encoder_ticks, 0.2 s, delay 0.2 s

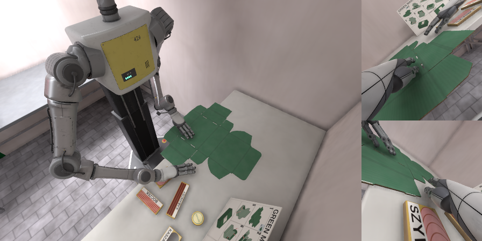R joints 8 39 -63 83 -33 6 59, 431 -110 774, 18 29 -94, 50 79 34, 40, tips 30 104 101, 29 155 104, 5 166 110, -19 156 105. L joints -39 16 -40 103 -56 -29 61, 238 128 784, 14 -1 -99, -98 12 -14, 39, tips 30 -105 101, 29 -155 105, 5 -165 110, -19 -156 106. Torso joints 920. Base. Camera 725 -343 1723, -45 45 -77, 75 66 -5
2140,2491,1330,2991,1670,2118,2723,40,30,104,101,29,155,104,5,166,110,-19,156,105,1605,2230,1587,3223,1416,1715,2745,39,30,-105,101,29,-155,105,5,-165,110,-19,-156,106,920,0,0,2048

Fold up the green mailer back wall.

2140,2484,1336,2975,1673,2135,2714,40,31,104,102,29,155,105,5,165,110,-19,156,105,1603,2206,1618,3175,1370,1769,2783,39,31,-105,101,29,-155,104,5,-167,109,-18,-156,106,920,0,0,2048
